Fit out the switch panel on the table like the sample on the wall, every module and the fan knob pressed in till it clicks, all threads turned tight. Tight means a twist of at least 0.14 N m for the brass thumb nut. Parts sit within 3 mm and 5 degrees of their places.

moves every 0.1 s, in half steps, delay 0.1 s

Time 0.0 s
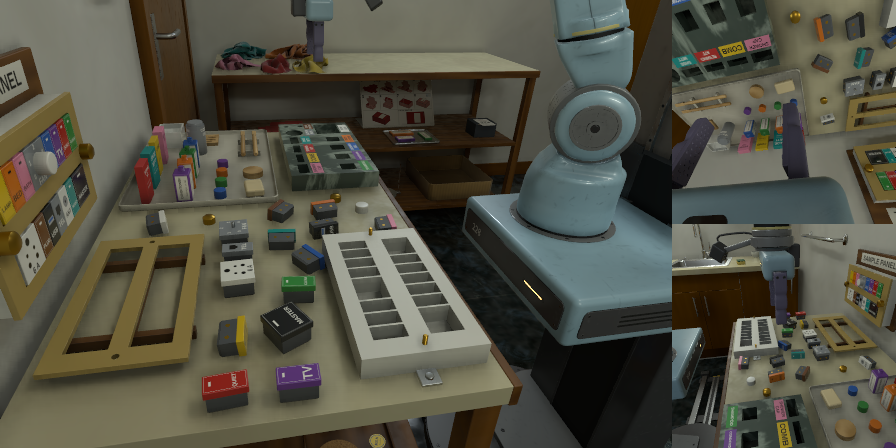C528 R494532456500600500520500402072e567449436

hold
R500504500
R500512500e500512500
R500524500e500526500
R500536500e500538500
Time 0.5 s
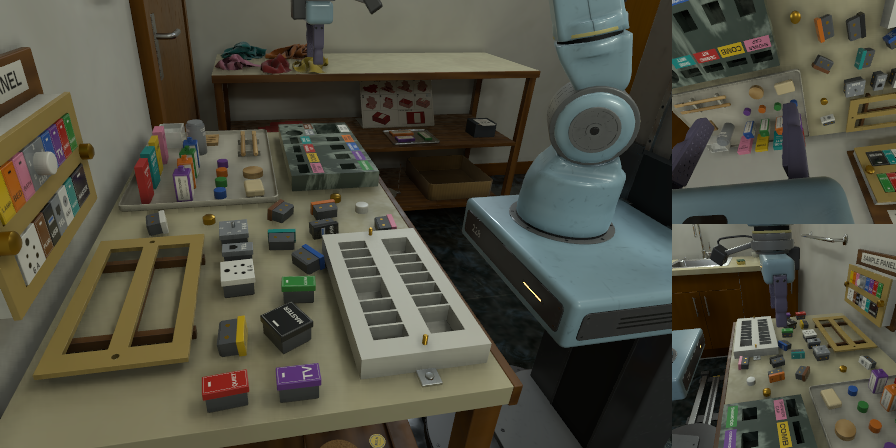C528 R494534456500600500520500402072e567450436

R500546500e498542500
R500552500e498544502
R500550500e498544502
R500544500e500542500
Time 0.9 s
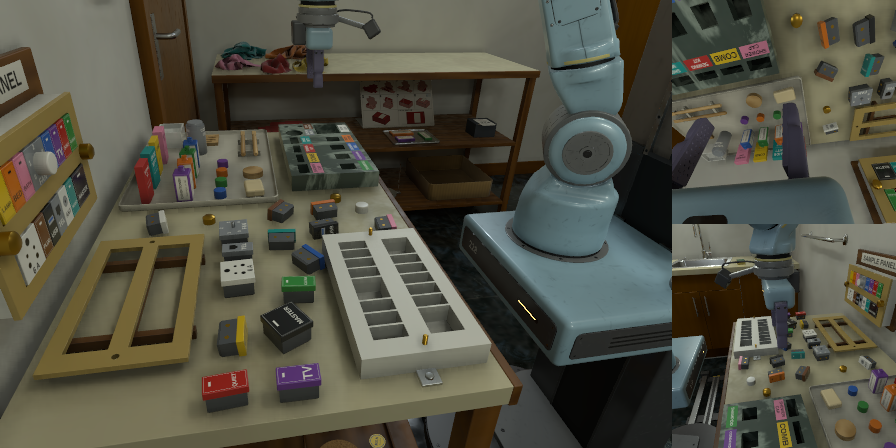C528 R494544456500600500520500402072e566459436

R500540500e500542500
R500540500e500542500
R500542500e500542500
R500542500e500542500
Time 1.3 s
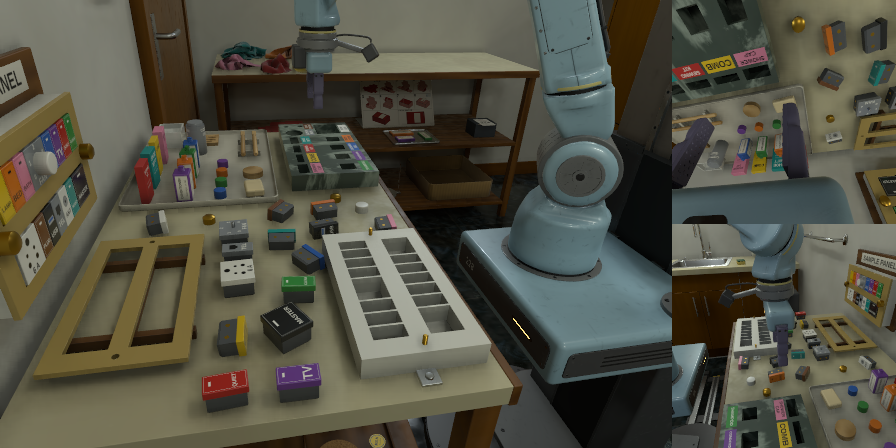C528 R494554456500600500520500402072e566470436

R500542500e500542500
R500540500e500542500
R500542500e500542500
R500542500e500542500
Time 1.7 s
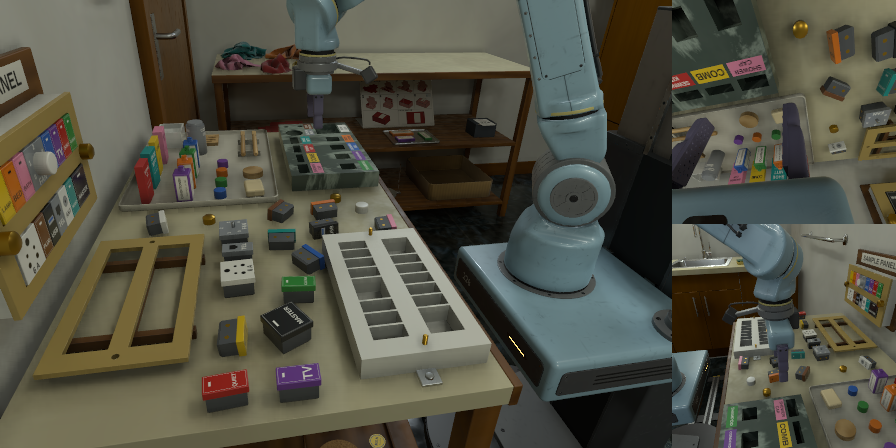C528 R494562456500600500520500402072e566477436

R500540500e500540500
R500538500e500540498
R500536500e502540498
R500530500e504540498
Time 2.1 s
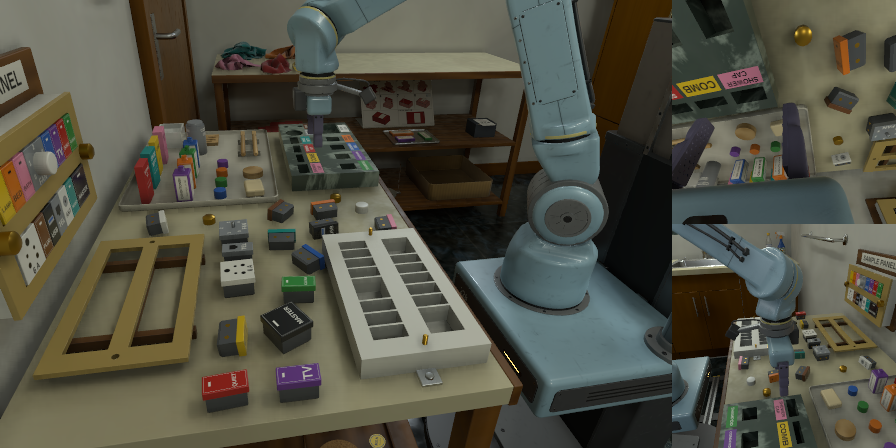C528 R494571456500600500520500402072e566486436

R500520500e504528498
R500506500
hold
hold
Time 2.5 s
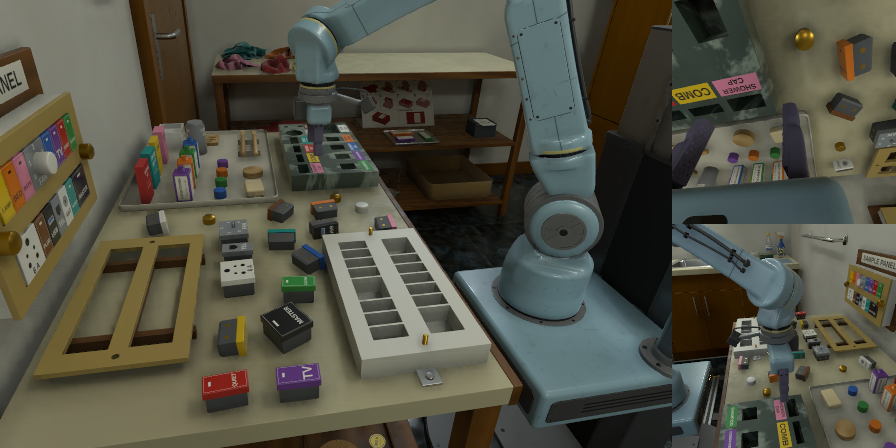C528 R494574456500600500520500402072e567492436

hold
hold
R495480495
R483460490500500502479
R457458473499496510500
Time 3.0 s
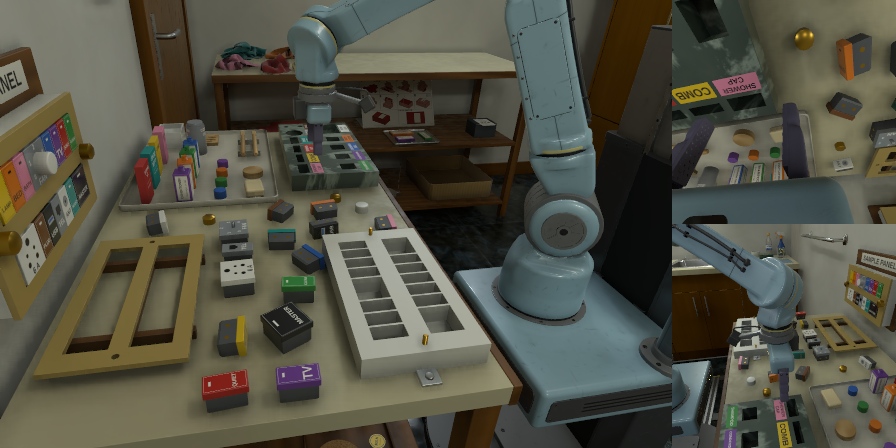C528 R494573455500600500520500402072e567492435

R429470457496494516500
R414484445496492520500
R410492443495492522500
R408496441493492521500
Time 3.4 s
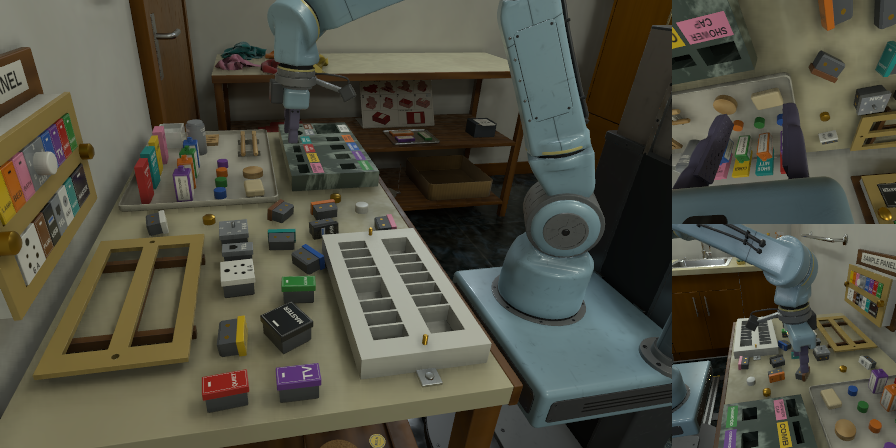C528 R481566447490600498524500403051e563493434

R408500443493492521500
R408504443493492521500
R406506440493492521500
R408510443493492521500
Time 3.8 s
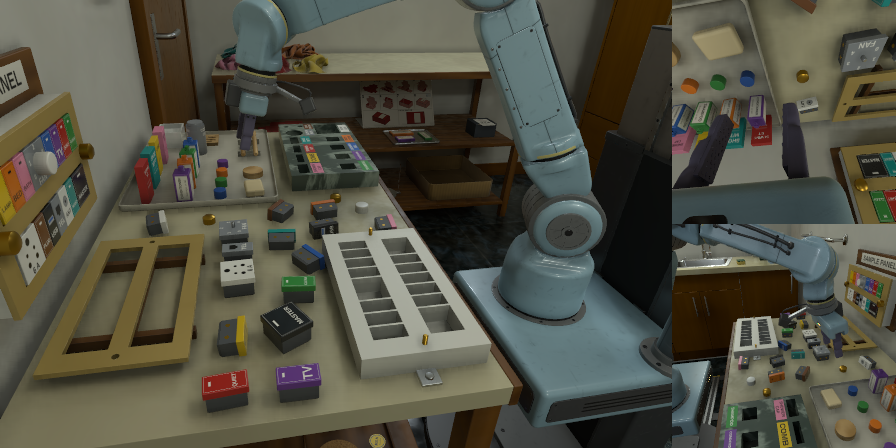C528 R461565434476597492530500405051e553497433

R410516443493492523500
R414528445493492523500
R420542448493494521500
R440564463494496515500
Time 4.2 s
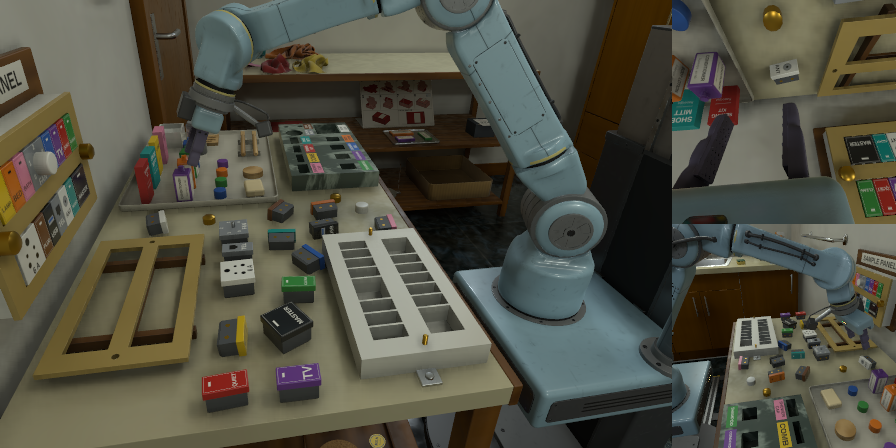C528 R440570420460590484536500407051e539507432

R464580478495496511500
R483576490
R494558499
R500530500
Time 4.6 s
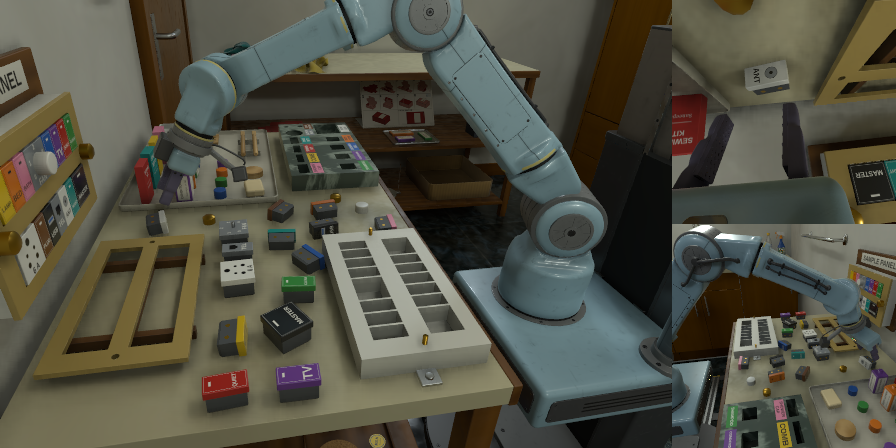C528 R433584416455587481538500408051e533511433

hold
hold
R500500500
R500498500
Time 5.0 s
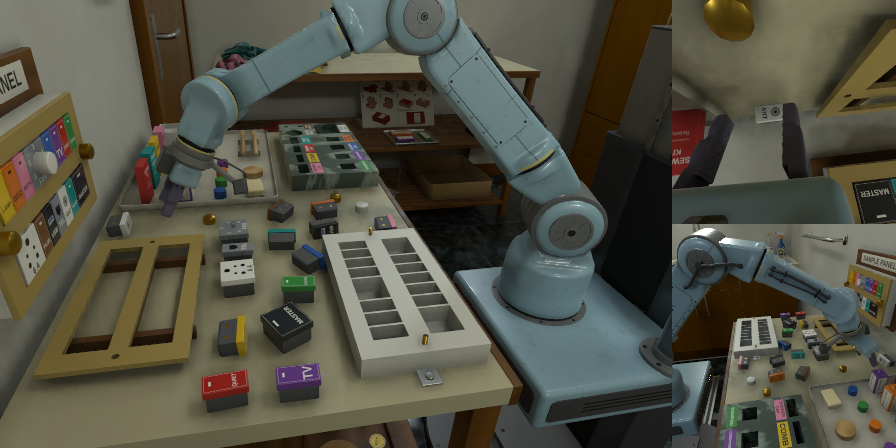C528 R433587416454587481538500408051e532512433

R500486500
R496474500
R477478491500506500500
R454492482500512500500
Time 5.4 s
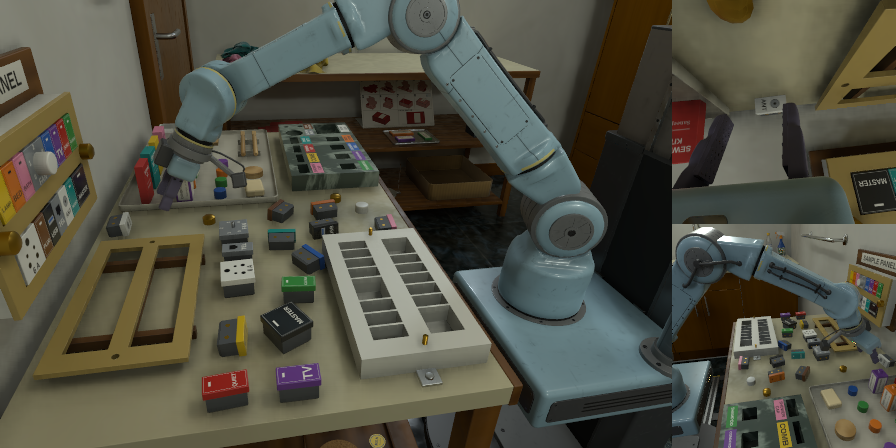C528 R432584416454587481538500407051e533512433

R438504476500514500500
R438508478500514500500
R456518485500512500500
R477524493
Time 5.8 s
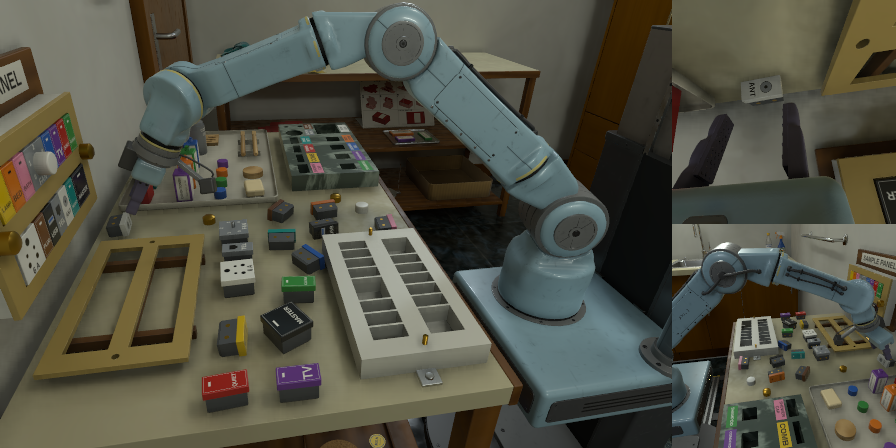C528 R420585411453587486527500404051e523521425

R490516499
hold
hold
R500502500500502500500
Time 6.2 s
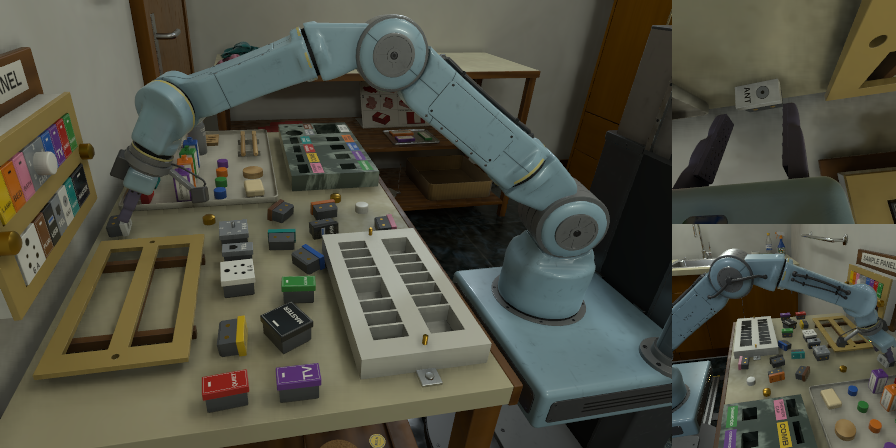C528 R418587410453587487527500404051e521523425

hold
hold
R504512500
R504524500502500502500
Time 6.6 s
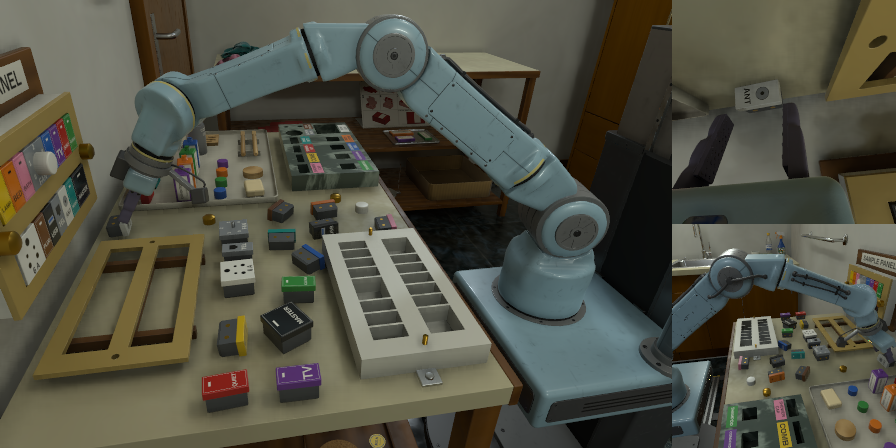C528 R418588410452587487526500403051e521523424

R502528500
R502526500
R500516502
R500508504
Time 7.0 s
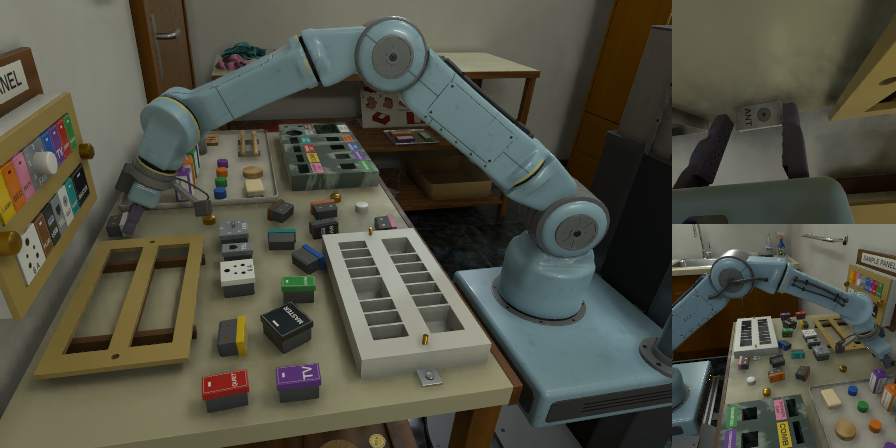C528 R419593410452587488526501403051e521523424

R500502504
hold
hold
R500500500500500500486
hold
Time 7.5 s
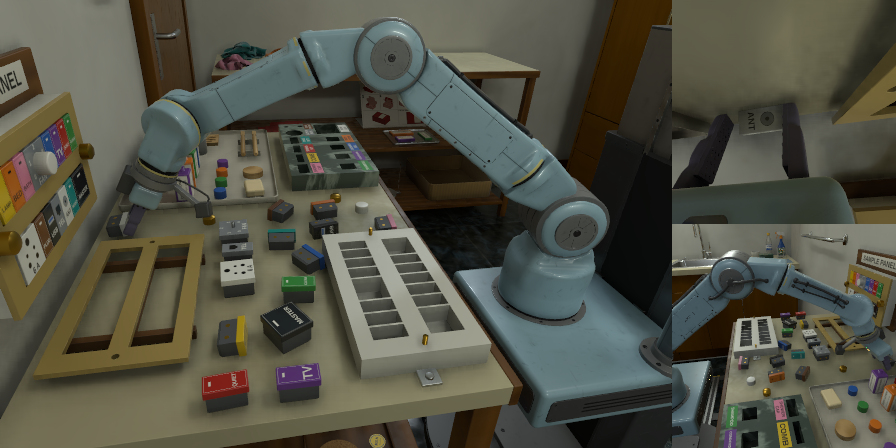C528 R419594411452587488526501403051e521524425

hold
hold
hold
hold
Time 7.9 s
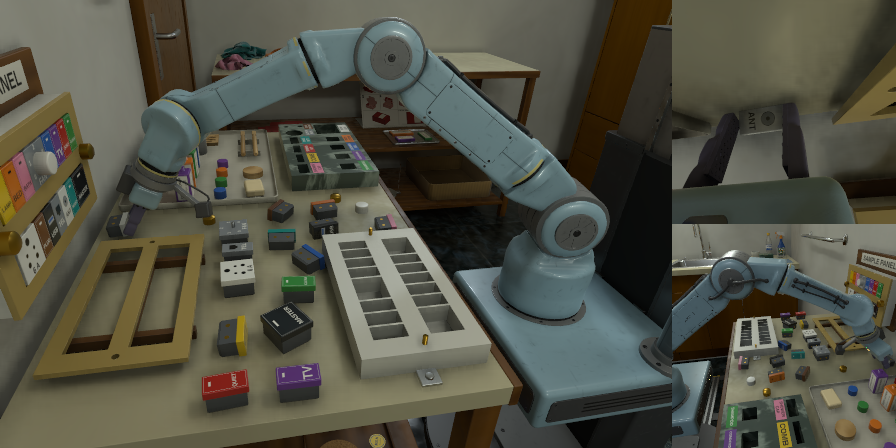C528 R419594411452587488526501403044e521524425

R500500498500500500490
hold
hold
hold
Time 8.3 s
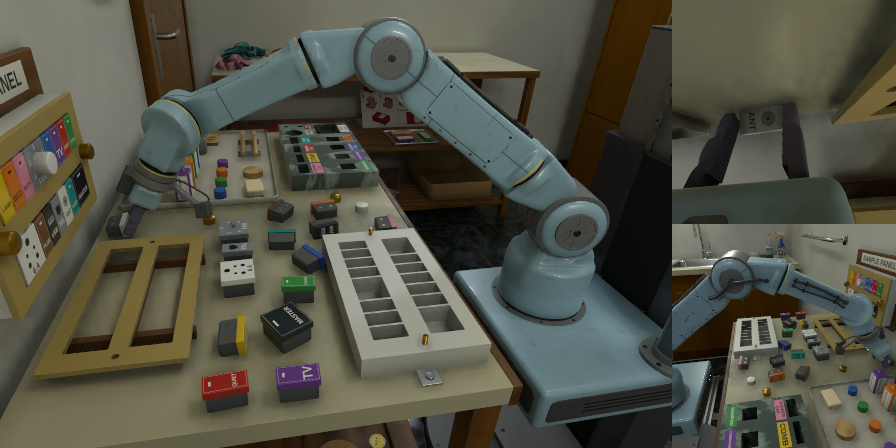C528 R419594411452587488526501403043e521524424

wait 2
R500486500
R502468500
R512448497
R527440493
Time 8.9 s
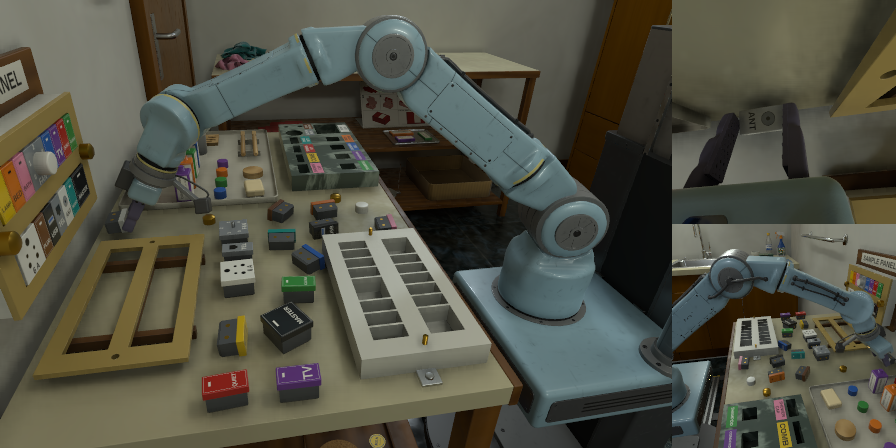C528 R419591411452587488526501403043e522523424

R556448485500500498500
R581466478500502496500
R594478475501508492500
R593488477502516484500
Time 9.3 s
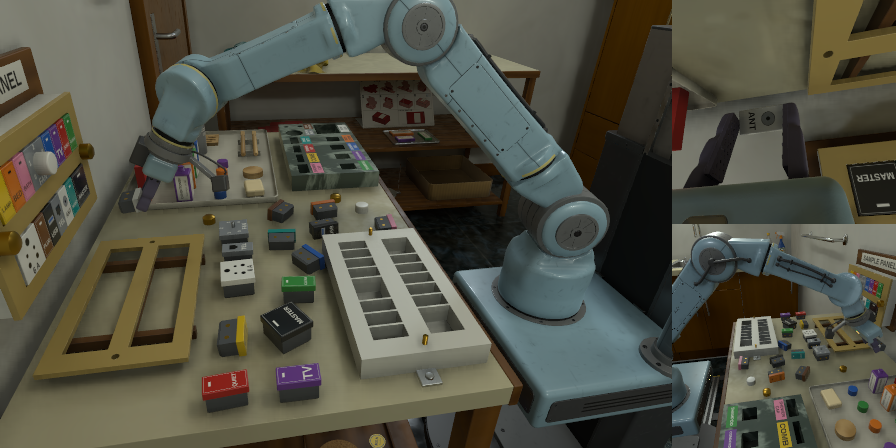C528 R433580407453587488524500403043e536508421

R593496479503526476500
R597498477504532470500
R598498475502536466500
R595500477500538464500
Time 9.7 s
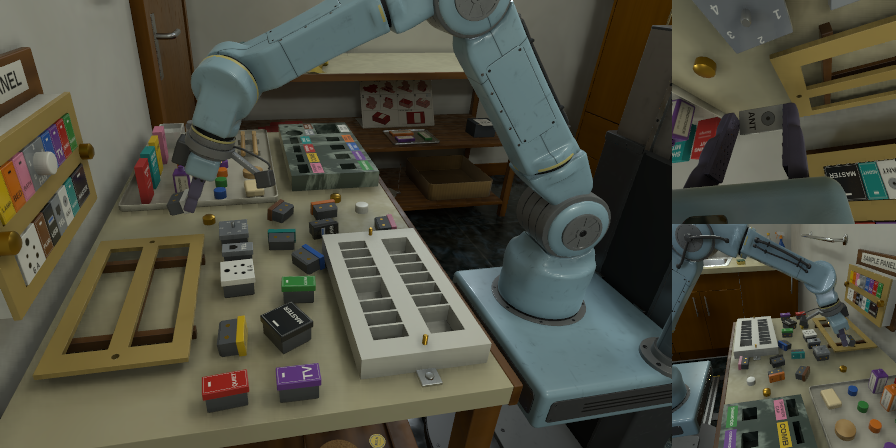C528 R453578403468595498505500400043e547501413

R596500475497540461500
R598500474495542459500
R596500473491544459500
R594500473487546460500
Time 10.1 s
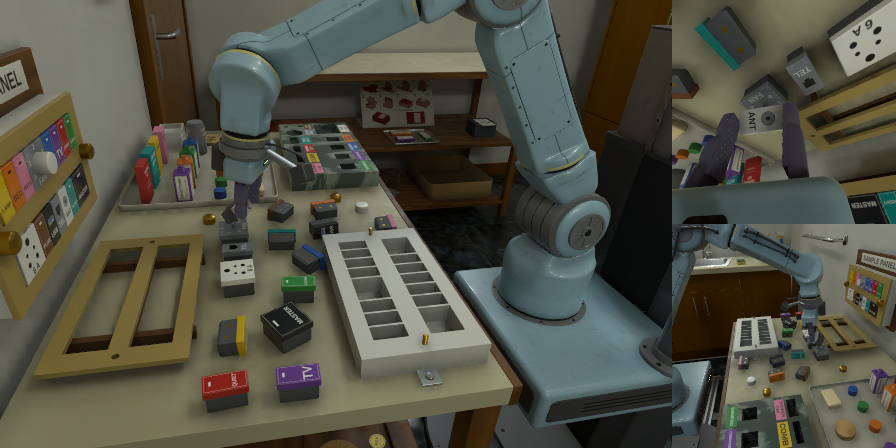C528 R474578398495600501475500403043e553498410

R592500473483546460500
R590498471478546461500
R586498470474548463500
R584498468470548464500
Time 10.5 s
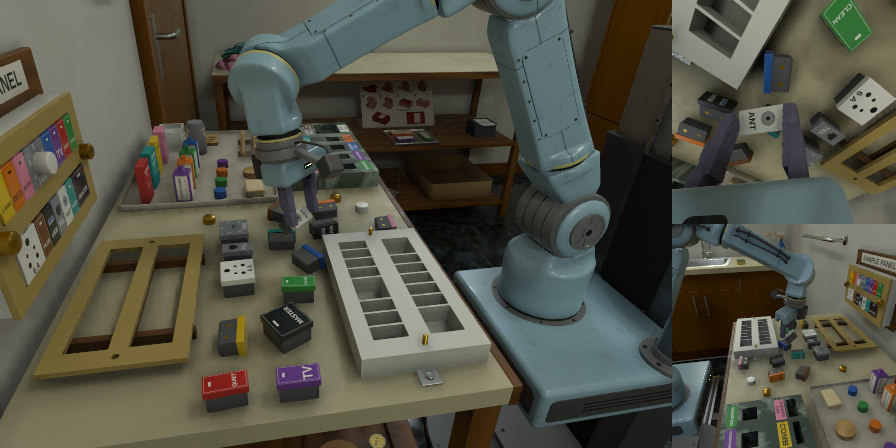C528 R492578393518598488447500415043e557496411

R580498469468548466500
R578496469463550469500
R572496470461552473500
R566496472459550475500
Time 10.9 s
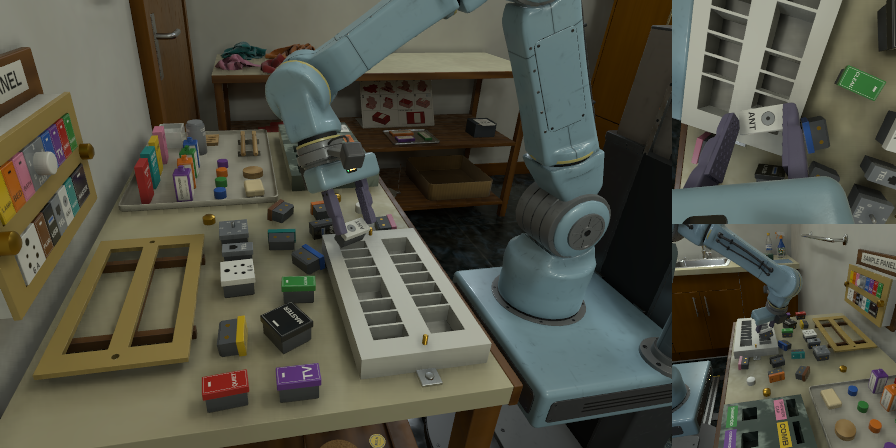C528 R510578387531585458420499440043e564493416

R557496475460546481500
R547498479463542488500
R534502486473532491500
R521508490483520494500
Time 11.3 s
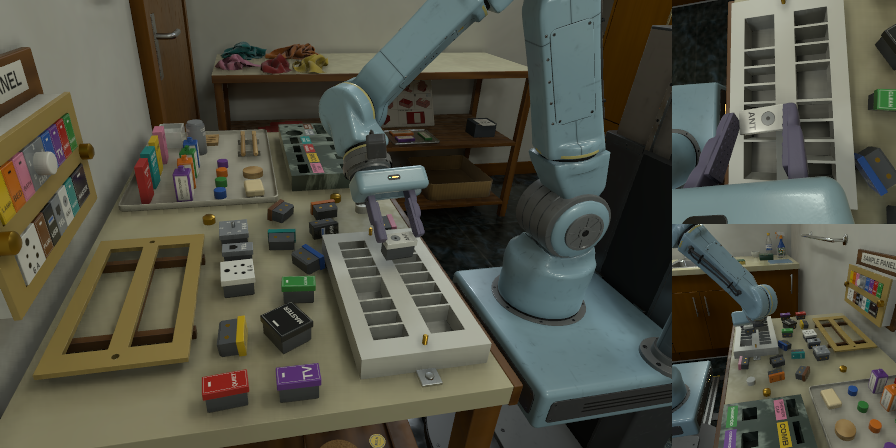C528 R523577381522564426404500472043e572489420

R511506495
R502502498498502500500
R500500500
hold
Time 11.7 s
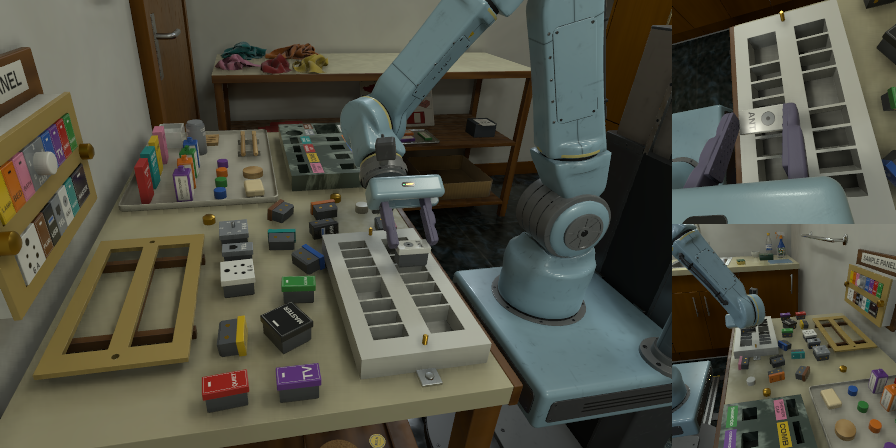C528 R526578380516558420402500480043e573489421

hold
R502500502500498500500
R504502502
R504506502
R502510500
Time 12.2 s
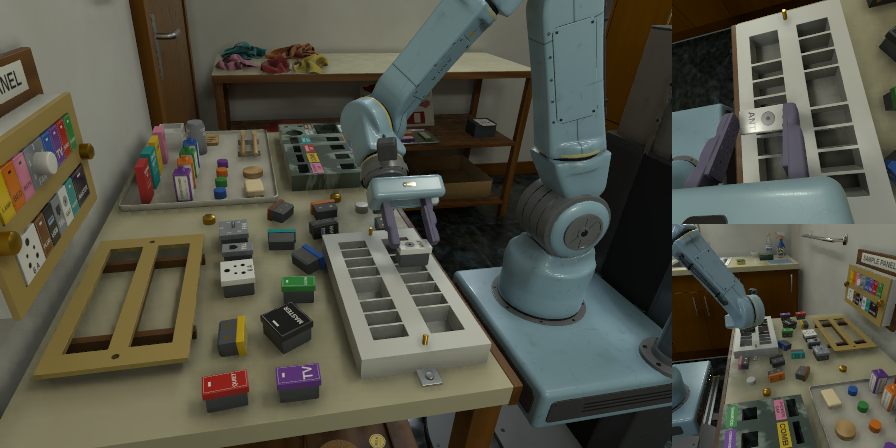C528 R526579381517558420402500480043e573489421

R500514500
R500516500
R500520500
R500524500
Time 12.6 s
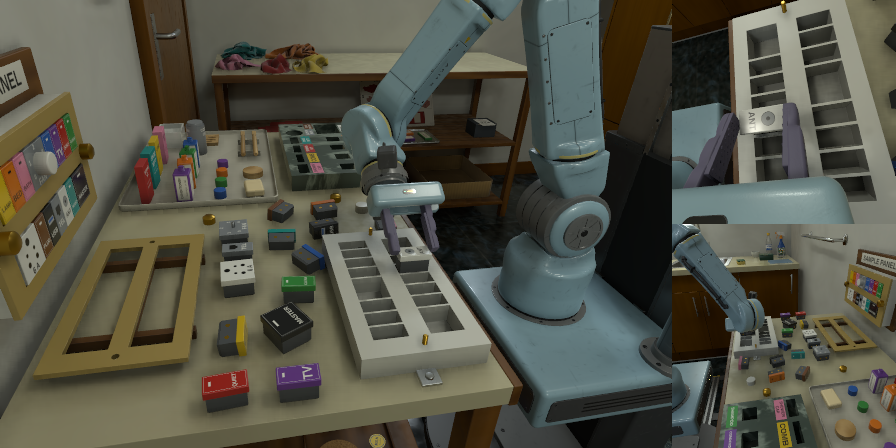C528 R526582381517558420402500480043e570490420

R500526500
R500530500
R500526500
R500526498
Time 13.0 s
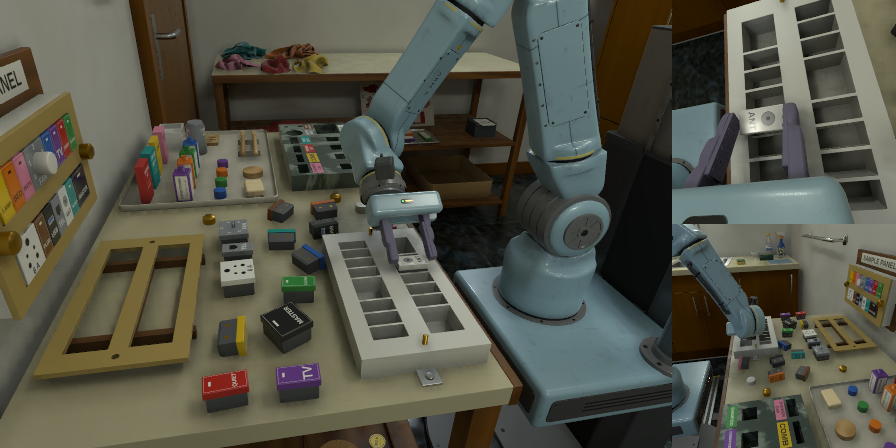C528 R526585381517556419402501480043e567491420

hold
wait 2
R500510500
R500504500503498504510
R500502500503498504507
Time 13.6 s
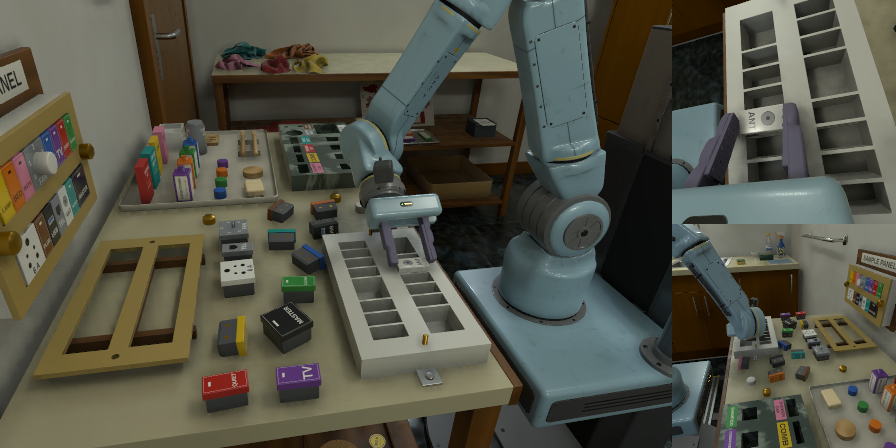C528 R526586381518556419402502480043e566492420

hold
hold
hold
R502500500500500500500
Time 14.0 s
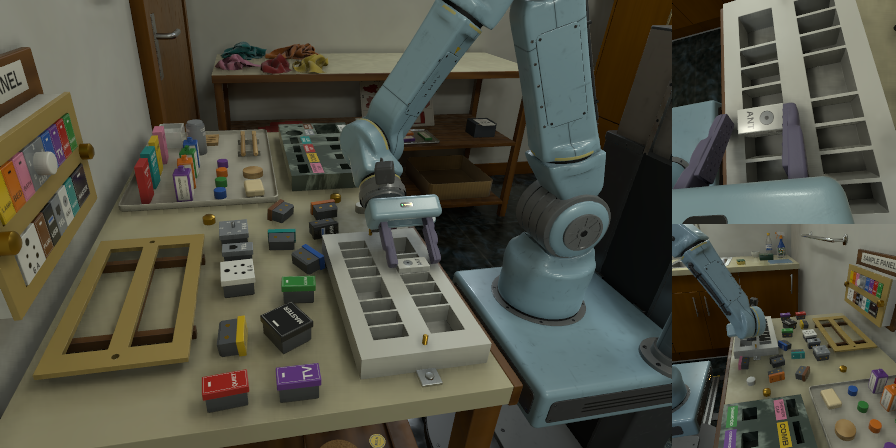C528 R526586381517558420402501479051e566491420

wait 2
R500486498
R498472500502500500500
R491472509510498501500
R480484520522496505500
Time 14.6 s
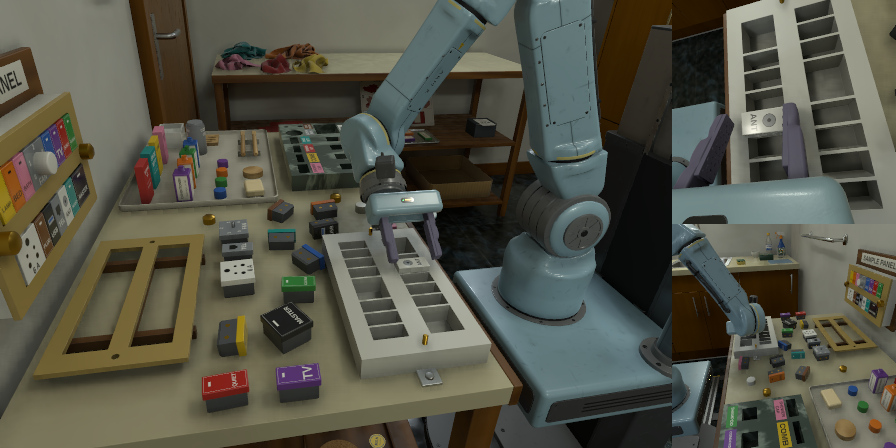C528 R526582381517559421402501479051e570490420

R468494532541492509500
R459502543557490513500
R450506550565490516500
R445506556570490519500
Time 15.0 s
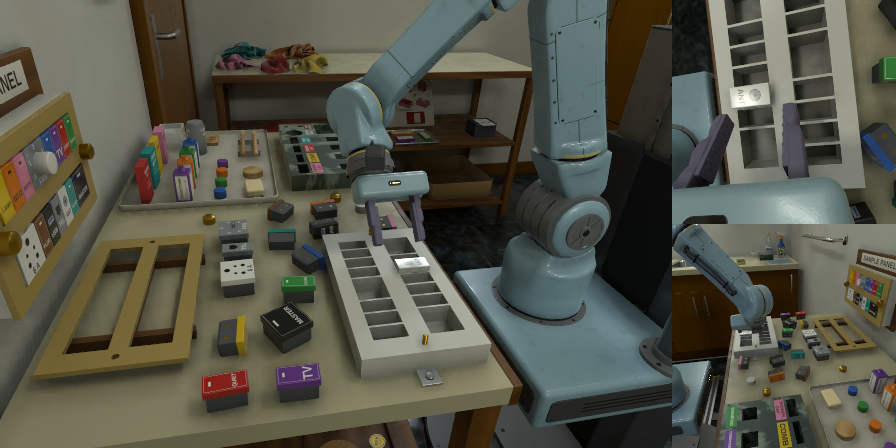C528 R520581387516579440403501474051e574489419

R445506558570490521500
R442506560572488525500
R443506558571488527500
R443504556569488526500
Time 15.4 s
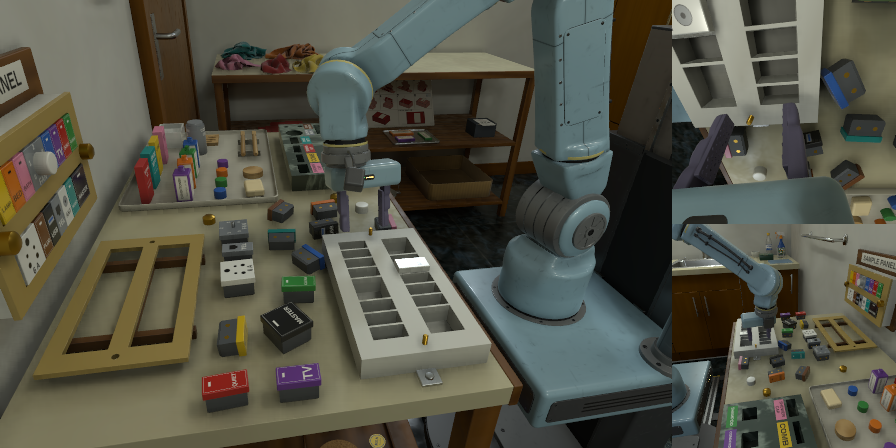C528 R508583399505599488406501467051e574489415

R450506548564490524500
R461510540554492523500
R475520525536494516500
R486526512521496509500
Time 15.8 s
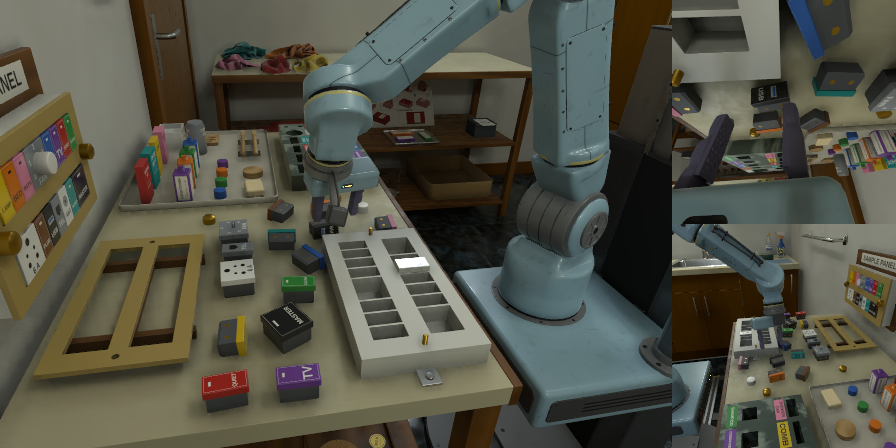C528 R497584409485594532409500459051e571491408

R495518505
R500506502
hold
hold
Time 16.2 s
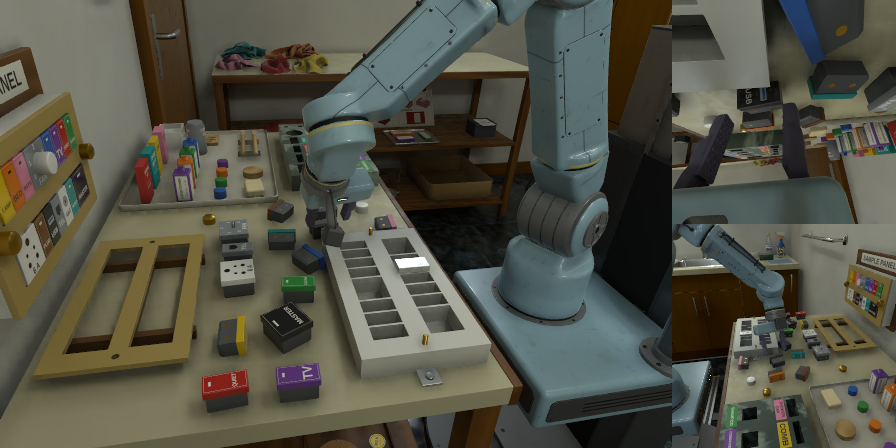C528 R495587411481590540409500458051e568492405

R500516502502502500500
R500530502502504500500
R500532500
R502524502
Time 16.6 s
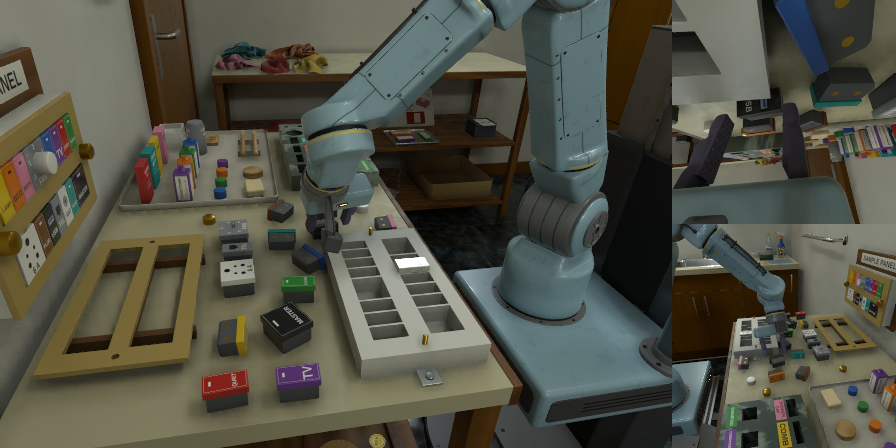C528 R495590411482589541409500459051e566494403

R502516502
R504508502
hold
hold
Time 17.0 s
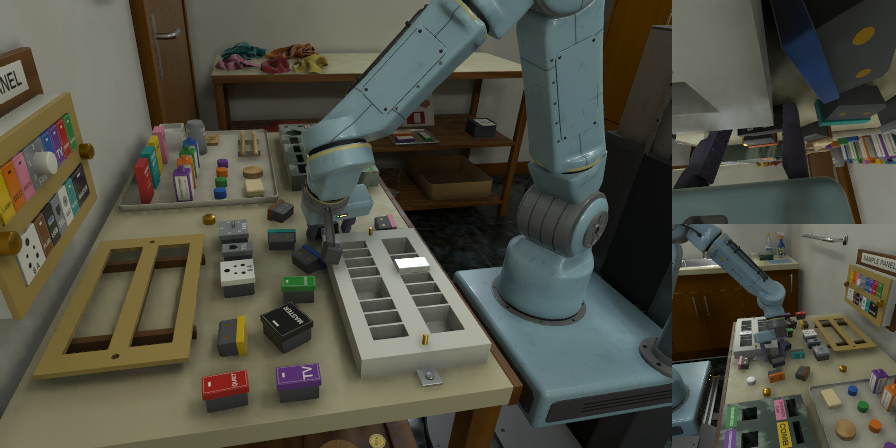C528 R495594412482589541409500459051e565494402

R500500500500500500486
hold
hold
hold
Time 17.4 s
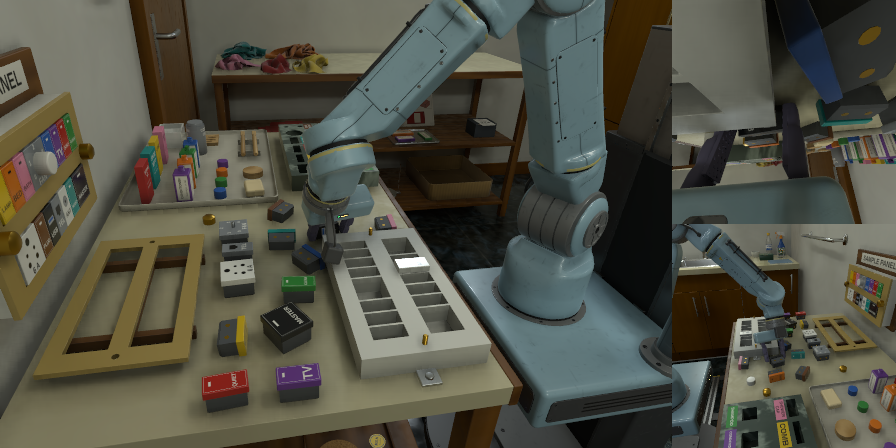C528 R495594412482589541409500459045e565494402

hold
hold
R500500500500500500490
hold
